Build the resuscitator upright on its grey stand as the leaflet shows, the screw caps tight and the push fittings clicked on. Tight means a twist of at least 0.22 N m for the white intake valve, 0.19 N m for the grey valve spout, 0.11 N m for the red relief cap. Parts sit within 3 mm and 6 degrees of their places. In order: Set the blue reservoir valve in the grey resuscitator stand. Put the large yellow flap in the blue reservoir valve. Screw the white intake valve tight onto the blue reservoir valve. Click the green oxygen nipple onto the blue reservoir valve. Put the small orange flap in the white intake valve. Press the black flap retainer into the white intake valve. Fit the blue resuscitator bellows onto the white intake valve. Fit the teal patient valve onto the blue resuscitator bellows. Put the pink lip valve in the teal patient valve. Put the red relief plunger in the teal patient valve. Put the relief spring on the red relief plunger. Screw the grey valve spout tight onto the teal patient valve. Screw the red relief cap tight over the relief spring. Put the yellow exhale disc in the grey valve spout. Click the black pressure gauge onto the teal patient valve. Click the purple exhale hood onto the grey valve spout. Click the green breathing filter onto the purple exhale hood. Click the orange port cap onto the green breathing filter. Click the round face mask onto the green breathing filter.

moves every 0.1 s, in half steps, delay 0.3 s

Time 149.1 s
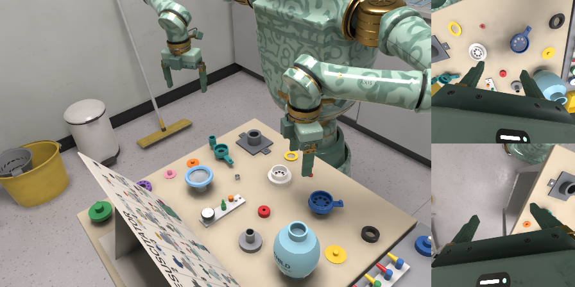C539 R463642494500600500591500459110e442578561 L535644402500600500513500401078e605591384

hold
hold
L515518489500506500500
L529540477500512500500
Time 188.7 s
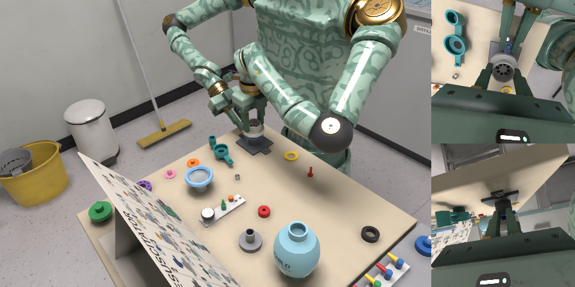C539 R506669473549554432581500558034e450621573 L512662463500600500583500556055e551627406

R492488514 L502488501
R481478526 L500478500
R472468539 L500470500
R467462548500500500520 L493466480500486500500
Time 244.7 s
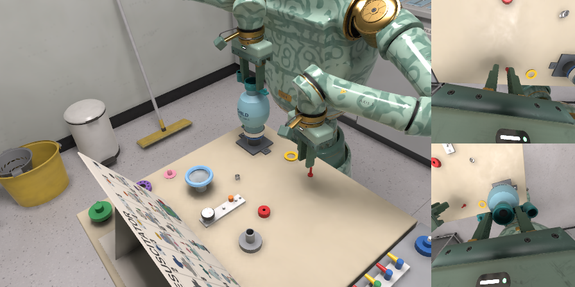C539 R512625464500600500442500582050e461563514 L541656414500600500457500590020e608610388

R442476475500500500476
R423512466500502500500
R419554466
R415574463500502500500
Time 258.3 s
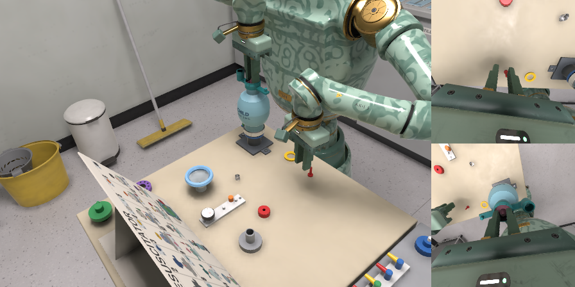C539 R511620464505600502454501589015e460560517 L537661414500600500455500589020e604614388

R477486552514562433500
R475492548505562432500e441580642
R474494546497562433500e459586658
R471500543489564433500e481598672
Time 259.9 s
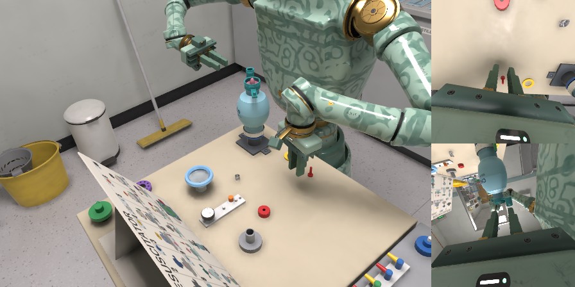C539 R492625493564511424576500565022e461609606 L536663414500600500455500589020e603616389

hold
hold
hold
R502500501 L500500500
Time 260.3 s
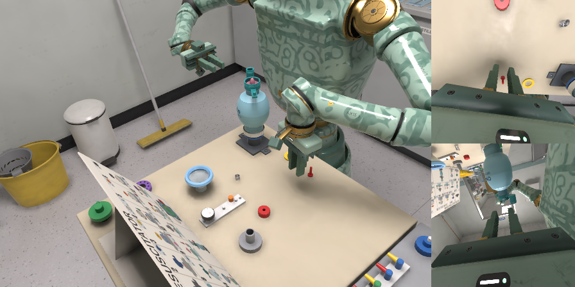C539 R490627495559503419581500559022e468616610 L536663414500600500455500589020e603616389

R502502501e508504499 Le501498506
Re512500497 Le503492510
Re514492495 L502500501e505488514
Re512488494 Le505486516
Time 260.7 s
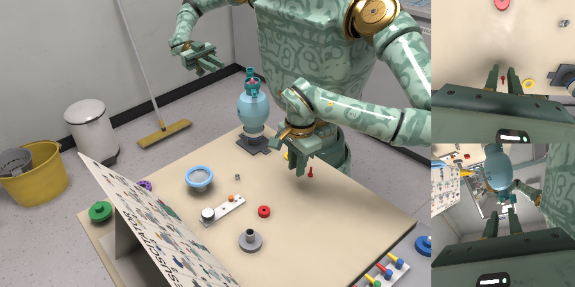C539 R490627494559503419581500559022e468616610 L536663414500600500455500589020e603616389

R501500498e512486494 Le505484516
Re512486494 L500500500e505484516
Re511486495 L500498500e505486514
R500500500e507490498 Le503488510
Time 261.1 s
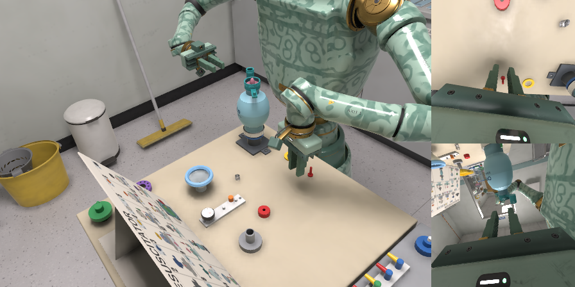C539 R490627494559503419581500559022e471614609 L536663414500600500455500589020e604613392

R500498500e504494498
hold
hold
hold
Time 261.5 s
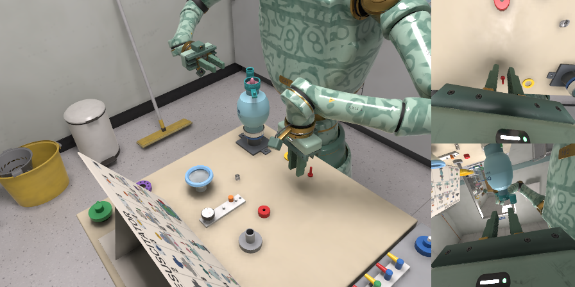C539 R490627494559503419581500559022e473612608 L536663414500600500455500589020e605611394

hold
L515496513
L530496527
L545504537500498500500
L549512541
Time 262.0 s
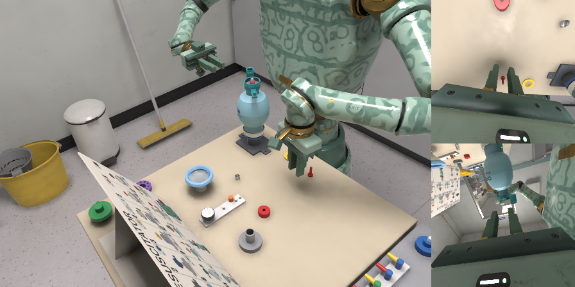C539 R490627494559503419581500559022e473612608 L537663415500600500455500589020e606610394

L543514536
L528514526
L515510513
hold
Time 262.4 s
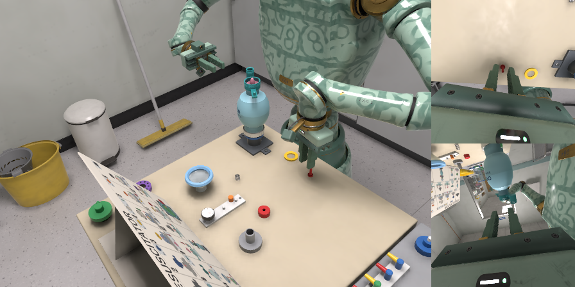C539 R490627494559503419581500559022e473612608 L547665423500600500454500589020e613609395

hold
hold
L504508501
L509518501
L506526502
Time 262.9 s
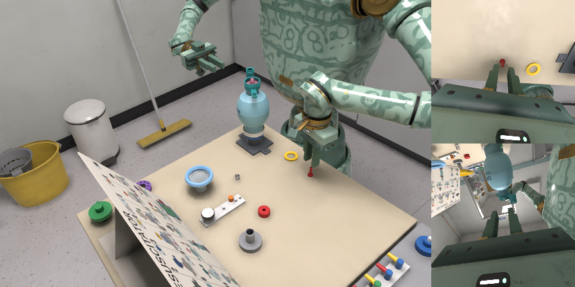C539 R490627494559503419581500559022e473612608 L548666424500600500454500589020e614609396

L502526501
L502518501501500498500
L500508500501498498497
hold
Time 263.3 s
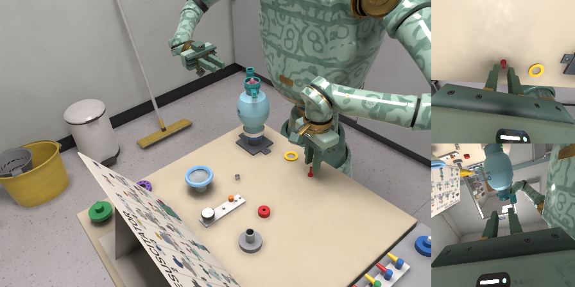C539 R490627494559503419581500559022e473612608 L549671425500600500454500589020e615611397

L500500500499500502497
hold
L502498501500500500497
hold
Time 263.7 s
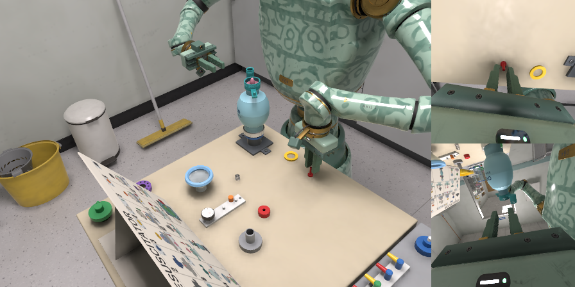C539 R490627494559503419581500559022e473612608 L549673425500600500453500589014e615611397

L500500500500500500497
hold
L500500500500500500497
hold
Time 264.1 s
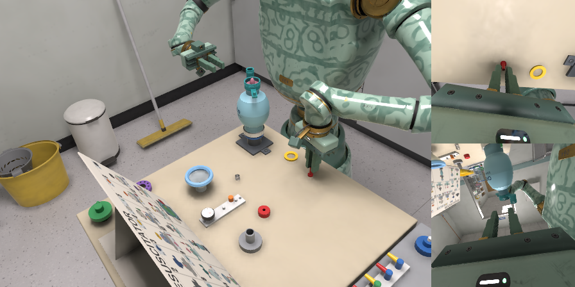C539 R490627494559503419581500559022e473612608 L549672425500600500453500588006e615611397

L500498500
L502492501
L496482502
L474452508500500500507
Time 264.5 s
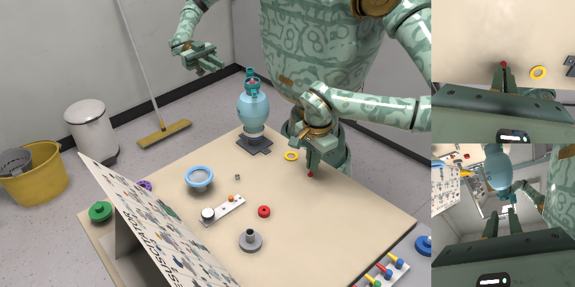C539 R490627494559503419581500559022e473612608 L549672425500600500453500589005e615611397

L452422515
L437404521
L434394526501498498500
L435392532
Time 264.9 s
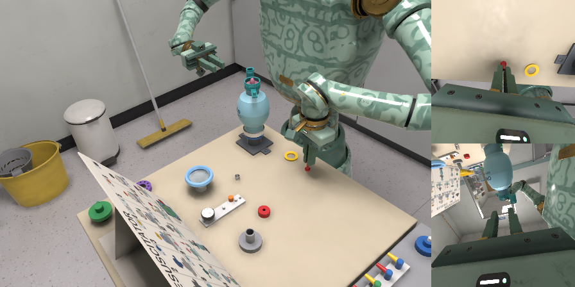C539 R490627494559503419581500559022e473612608 L544663426500600500453500588005e608610395

L436394537
L433400548500498500500
L433406558
L437408566500498500500e384424520
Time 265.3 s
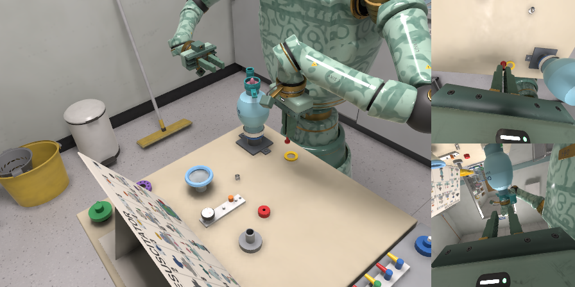C539 R490627494559503419581500559022e473612608 L529640433500600500452500588005e585601390

L441408574500498500500e392420530
L452416583500498500500e398420542
L460428592
L467456602502498501500
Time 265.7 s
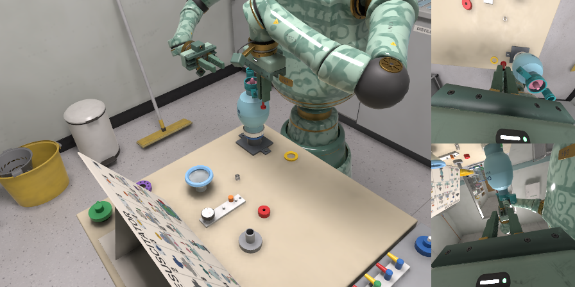C539 R490627494559503419581500559022e473612608 L515620446501600500451501587005e560584393

L475484606502496501500
L486502587
L494506562
L499504532
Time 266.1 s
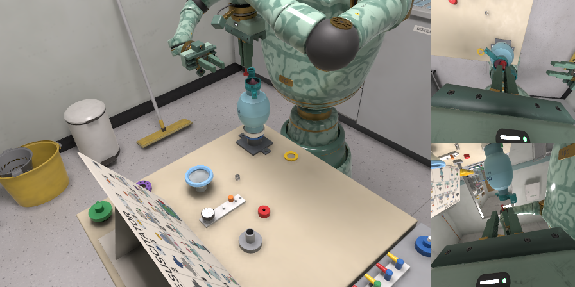C539 R490627494559503419581500559022e472612608 L507610470501600499449501586005e541571406

L500502510
hold
hold
L516500502e502506497
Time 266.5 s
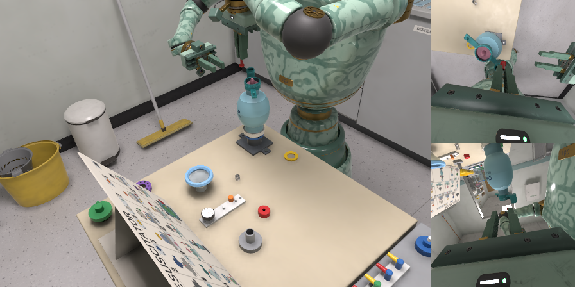C539 R490627494559503419581500559022e472612608 L507611476500600500449500586005e535570411

L530502502
L530506502
L523508502
L513508502
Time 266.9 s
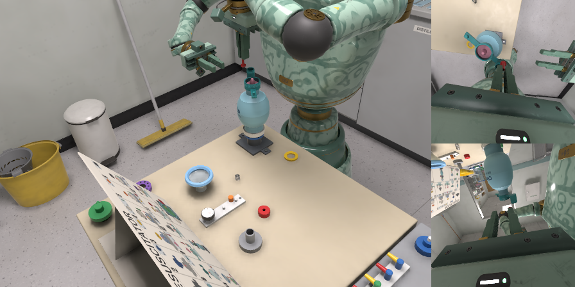C539 R490627494559503419581500559022e472612608 L510611476500600500449500586005e536571411

L504508501
L500510500
L500510500
L502514501
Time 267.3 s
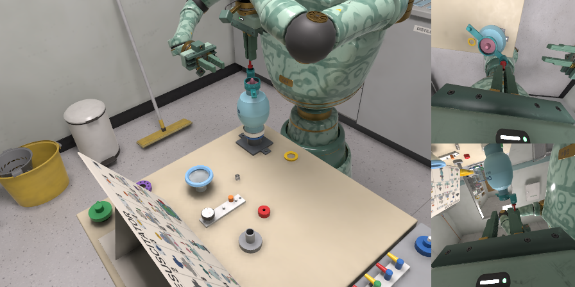C539 R490627494559503419581500559022e472612608 L513613477500600500449500586005e537572410

L502518501
L501524498
L501520498
L500514500
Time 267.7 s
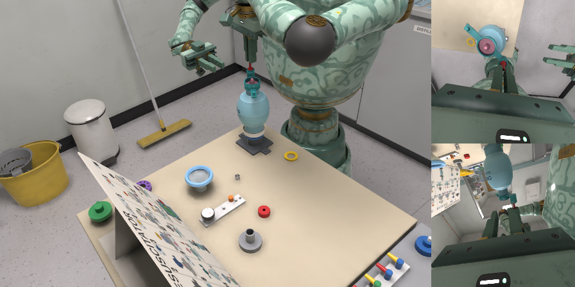C539 R490627495559503419581500559022e472612608 L513616477500600500449500586005e537575410

L502508501
L500504500
hold
hold
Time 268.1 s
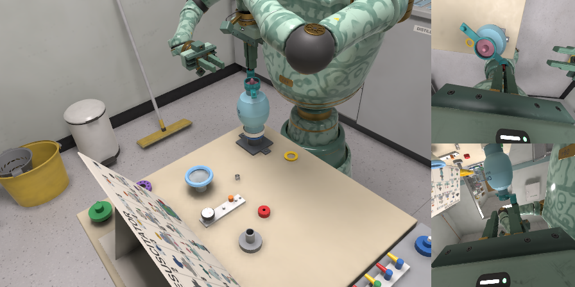C539 R490627494559503419581500559022e472612608 L513620477500600500449500586005e537578410

L500500500500500500510
L500500500500500500509
hold
hold
L502498501
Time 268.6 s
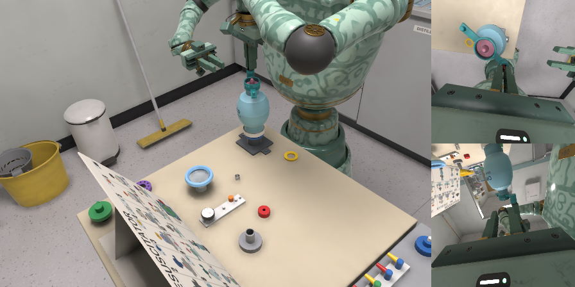C539 R490627494559503419581500559022e472612608 L513620477500600500449500586015e537578410

L502494501
L502488501
L500482500
L500478497500498500540
L500482483500488500540
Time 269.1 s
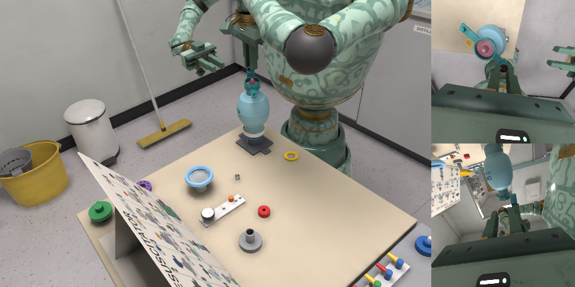C539 R490627494559503419581500559022e472612608 L513619477500600500449500586014e537577410

L500488466500478500524e525492476
L501492451500472500500
L500496448500470500500
L501502458498474499500
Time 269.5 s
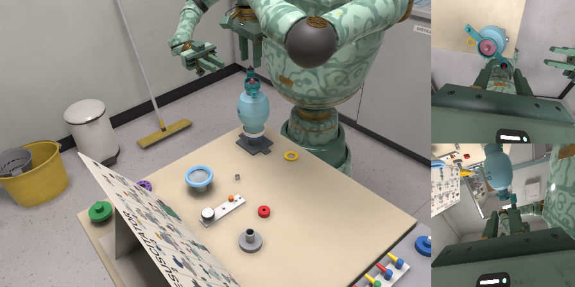C539 R490627495559503419581500559022e473612608 L513615474500600500444500583056e539573407

L500506470498482499500
L499514484500490500500
L500524497
L502530501
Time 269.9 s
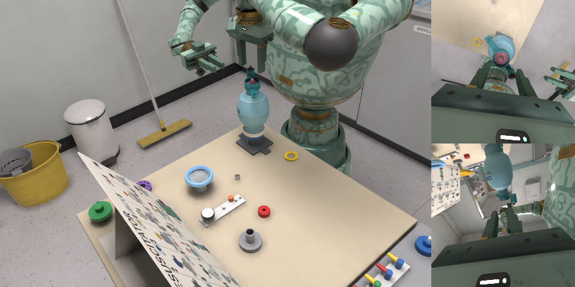C539 R490627494559503419581500559022e473612608 L513615464500600500429500570056e546573401

L502532501
L502528501
L500522500
L500514500
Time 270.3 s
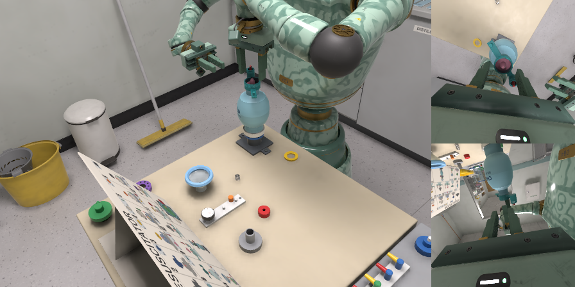C539 R490627494559503419581500559022e473612608 L513621463500600500427500568056e547578401

L500508500
L500504500
hold
hold
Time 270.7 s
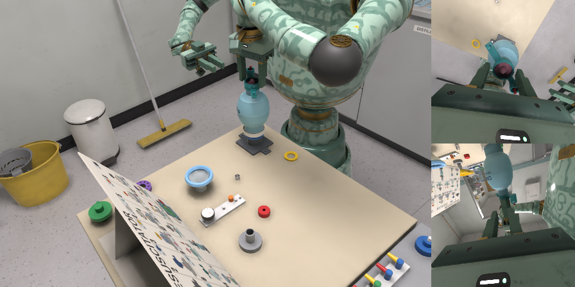C539 R490627494559503419581500559022e473612608 L513625463500600500427500568056e547581401

L502498501500500500497
hold
L502500501500500500497
L500500500500500500497
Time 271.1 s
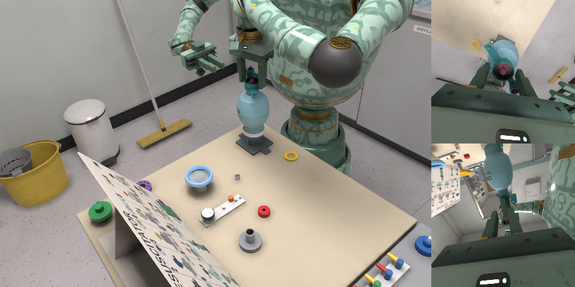C539 R490627494559503419581500559022e473612608 L513625463500600500427500568054e547581401

L500498500500500500497
L500498500500500500497
L502500501500500500497
L502500501500500500497
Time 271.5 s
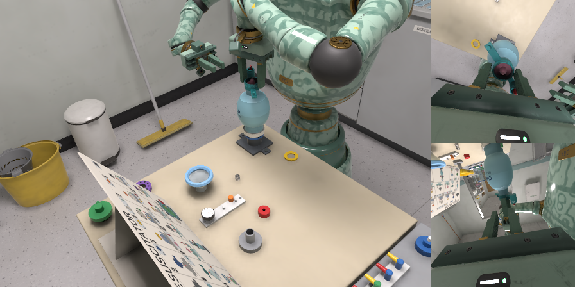C539 R490627494559503419581500559022e473612608 L512625463500600500427500568048e547581401

L501500498500500500497e499508502
L501498498500500500497
hold
L502498501500500500497
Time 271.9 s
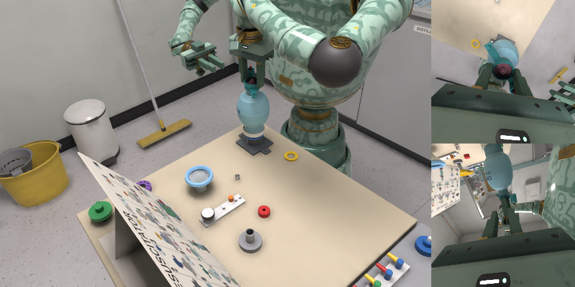C539 R490627494559503419581500559022e473612608 L513625463500600500427500568044e547581401

L502498501500498500500
L500500500500484500500
L500500500500466500500
L502498501500452500497
L500498500498446499500
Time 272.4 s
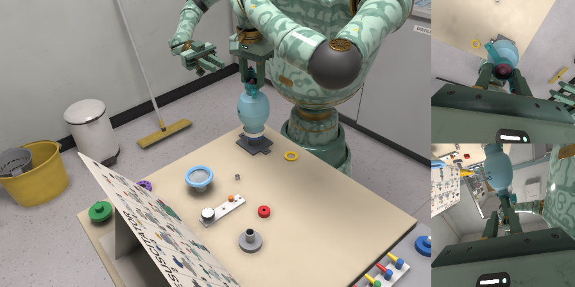C539 R490627494559503419581500559022e472612608 L513625463500600500426500567043e547581401

L500498500498446499500
L502500501500452500500e501486498
L503500500500464500500
L501498498500476500500
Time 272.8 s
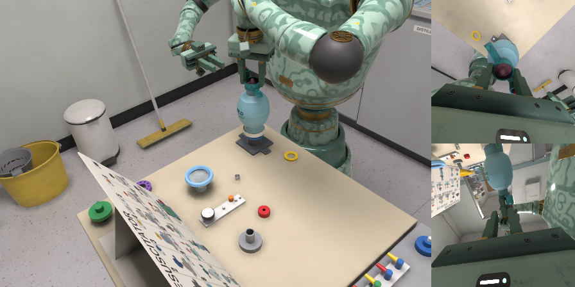C539 R490627494559503419581500559022e472612608 L512625463501600500405501532043e547576400

L500498500500488500500
hold
hold
hold
